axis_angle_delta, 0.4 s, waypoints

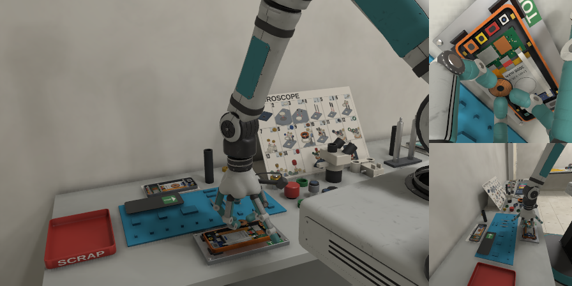R 477 120 36, 0 -1 -100, 13 99 -1, 23, tips 0 -20 132, 108 -35 133, 11 15 132, -11 15 132, -103 -33 137. Base. Camera -198 530 501, 85 -43 -31, -46 -88 -4

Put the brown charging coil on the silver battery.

position: -1.7 3.2 -1.3; rotation: 0.90 0.40 0.15 0.4; gripper: 2.1; thumb: 0.0 0.1 -0.1; index: 0.0 0.0 0.0; middle: -0.1 -0.1 0.0; ring: 0.0 0.0 0.0; little: -0.4 -0.1 -0.4
